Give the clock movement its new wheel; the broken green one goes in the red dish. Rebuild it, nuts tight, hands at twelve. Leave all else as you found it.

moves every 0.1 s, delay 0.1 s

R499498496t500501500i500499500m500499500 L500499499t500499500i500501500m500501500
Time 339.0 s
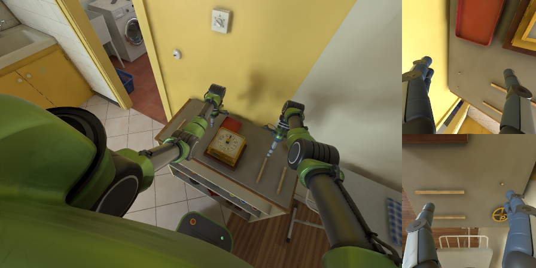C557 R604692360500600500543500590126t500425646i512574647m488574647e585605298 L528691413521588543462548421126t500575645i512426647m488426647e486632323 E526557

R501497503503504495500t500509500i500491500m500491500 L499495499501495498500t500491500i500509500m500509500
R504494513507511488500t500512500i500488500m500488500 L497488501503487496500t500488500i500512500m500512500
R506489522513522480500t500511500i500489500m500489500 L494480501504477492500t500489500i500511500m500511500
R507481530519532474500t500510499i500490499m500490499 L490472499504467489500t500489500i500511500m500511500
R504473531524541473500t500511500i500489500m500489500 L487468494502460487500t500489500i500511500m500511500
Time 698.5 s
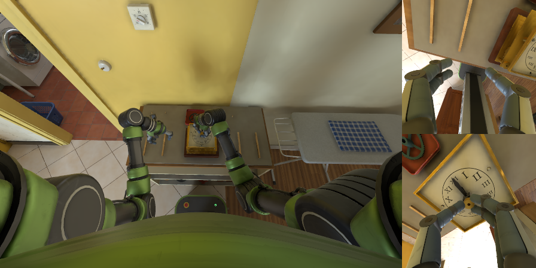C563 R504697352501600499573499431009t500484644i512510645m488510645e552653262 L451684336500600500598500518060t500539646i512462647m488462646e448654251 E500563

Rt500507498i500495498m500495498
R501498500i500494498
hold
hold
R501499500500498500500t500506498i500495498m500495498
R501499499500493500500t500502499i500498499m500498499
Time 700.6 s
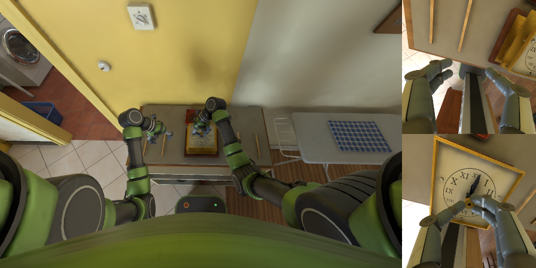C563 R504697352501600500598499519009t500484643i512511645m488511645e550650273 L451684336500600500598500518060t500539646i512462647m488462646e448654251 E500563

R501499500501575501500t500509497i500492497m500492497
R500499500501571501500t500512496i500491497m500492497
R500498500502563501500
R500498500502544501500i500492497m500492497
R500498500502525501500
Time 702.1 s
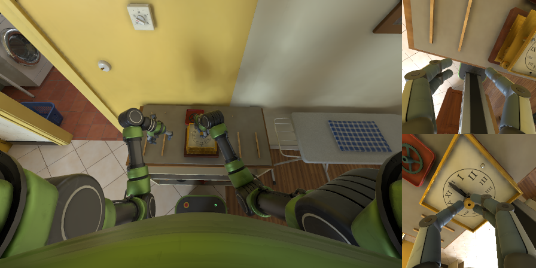C563 R504697353501600499578499437015t500482644i512512646m488514646e552653263 L451684336500600500598500518060t500539646i512462647m488462646e448654252 E500563

R500499499500428501500i500502500
R500498499500425501500i500505500m500503500
R500498499500425502500t500502501i500497500m500496500
R500498499500429502500t500509501
R499498499500437502500
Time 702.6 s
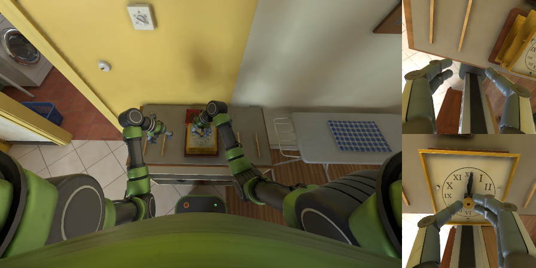C563 R504697352501600500595499530014t500482645i512513647m488514647e549649276 L451684336500600500598500518060t500539646i512462647m488462646e448654251 E500563

R499498499500458501500t500499500i500499500m500499500
R500499498499483500500t500503497i500495498m500497498
R501499499500516500500t500509495i500491496m500493497
R501499499500544500500
R501499500500563500500i500491497
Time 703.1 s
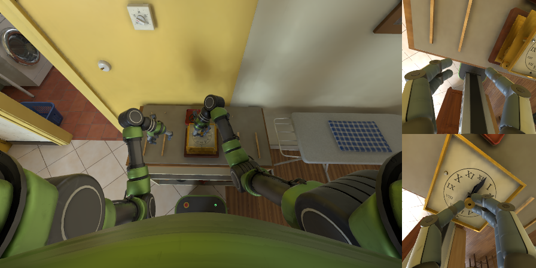C563 R504697352500600500589500546009t500485644i512511646m488511646e548648278 L451684336500600500598500518060t500539646i512462647m488462646e448654251 E500563

R501499500500572500500
R501499499500575501500t500510497m500494498
R501499499501576501500t500512496i500494497m500492497
R501499499501572501500t500513495i500493497m500490496
R501498499502563501500
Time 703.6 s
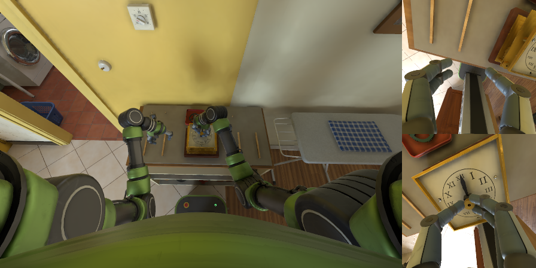C563 R505697353501600499587498451008t500485645i512507645m488513646e552652265 L451684336500600500598500518060t500539646i512462647m488462646e448654251 E500563

R499498498502544501500i500497498m500488495
R499498498502525501500i500500499
hold
Ri500501501m500486495
hold
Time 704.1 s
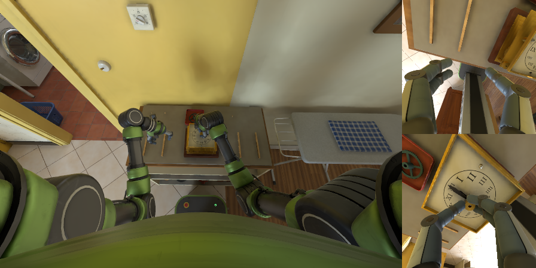C563 R504697353500600500562500422007t500485644i512505644m488514646e552653261 L451684336500600500598500518060t500539646i512462647m488462646e448654251 E500563

Rt500513495m500485494
R500499499
hold
Rm500483493
R500499498
R500499499
hold
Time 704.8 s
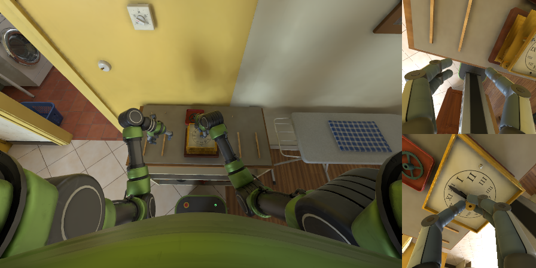C563 R505697353500600500562500421006t500486644i512505644m488514647e552653262 L451684336500600500598500518060t500539646i512462647m488462646e448654251 E500563

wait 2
Rt500512495
R500499497500500500500t500506498m500492497
R499499496t500499500m500500501
Rt500498500i500502500m500501500
Rt500497500i500504500m500503500
R498498497t500497499i500505500m500504499
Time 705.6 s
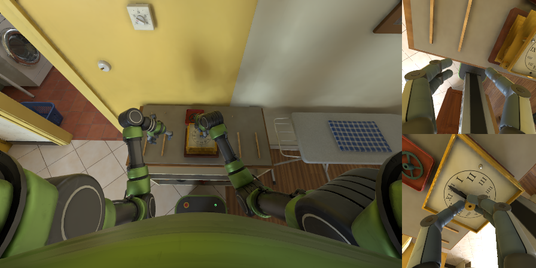C563 R505697353500600500562500422011t500483645i512506644m488516647e552653261 L451684336500600500598500518060t500539646i512462647m488462646e448654251 E500563

R499496496t500499500m500501500
R503489496500499500500t500491500i500516501m500508499
R511482495500496500500t500482501i500528501m500516500
R527481490500490500500t500480501i500530501m500519500
R544484484500484500500t500487501i500517501
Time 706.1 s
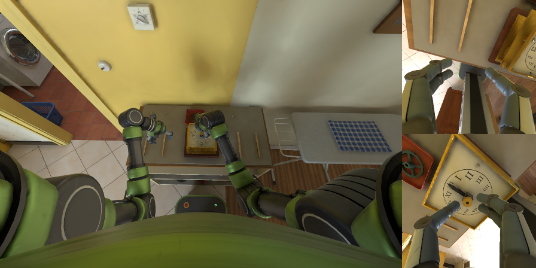C563 R506693352500600500564500423040t500470645i512527646m488527647e553653261 L451684336500600500598500518060t500539646i512462647m488462646e448654252 E500563

R559487478500478500500t500494500i500506500
R567488475500475500500
R571488473500473500500
R572488473500473500500
R571488473500472500500
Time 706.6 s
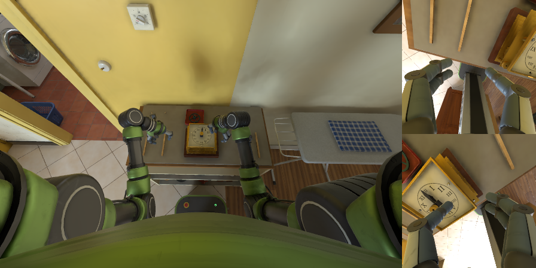C563 R532688343500600500586500449060t500461645i512538646m488538647e558654251 L451684336500600500598500518060t500539646i512462647m488462646e448654252 E500563

R569488475500473499500
R560490478500477499500
R548492482500482499500
R531495488499488500500
hold
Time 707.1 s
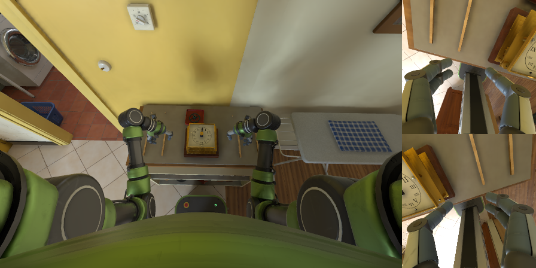C563 R555684335499600501597501476060t500461645i512538646m488538647e559655249 L451684336500600500598500518060t500539646i512462647m488462646e447654252 E500563

hold
hold
R500500498500500499500
hold
hold
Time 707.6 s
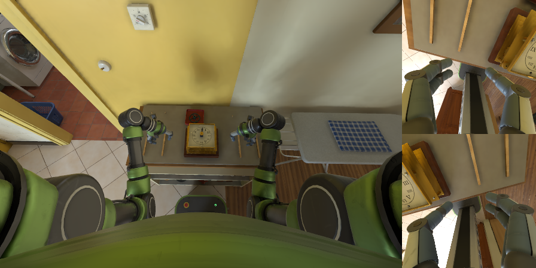C563 R556684334500600500598500479060t500461645i512538646m488538647e559655249 L451684336500600500598500518060t500539646i512462647m488462646e448654252 E500563

R500499499
hold
hold
hold
hold
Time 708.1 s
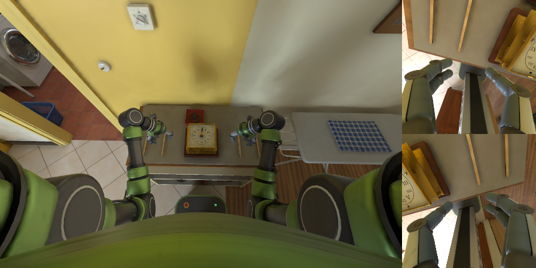C563 R556684334500600500598500479060t500461645i512538646m488538647e559654249 L451684336500600500598500518060t500539646i512462647m488462646e448654252 E500563

hold
hold
hold
hold
hold
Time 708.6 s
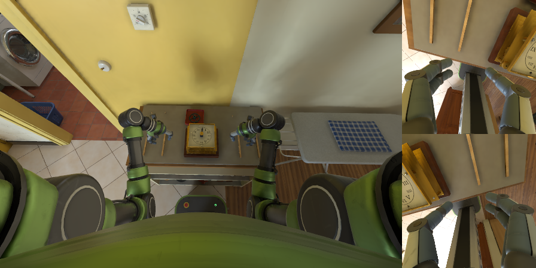C563 R556684334500600500598500479060t500461645i512538646m488538647e559654249 L451684336500600500598500518060t500539646i512462647m488462646e448654252 E500563

done
